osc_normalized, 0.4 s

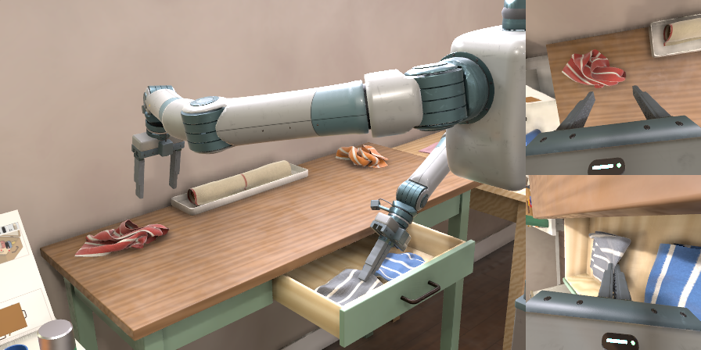R 383 65 785, 1 71 -70, 0 -70 -71, 3. L 800 428 1029, 25 0 -97, -1 -100 0, 90. Base. Camera -589 1182 1622, 73 -59 -34, -64 -77 -4

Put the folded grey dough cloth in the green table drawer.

[0.000, -0.079, -0.026, 0.000, 0.000, 0.000, 1.00, 0.000, 0.000, 0.000, 0.000, 0.000, 0.000, -0.41, 0.000, 0.000, 0.000]
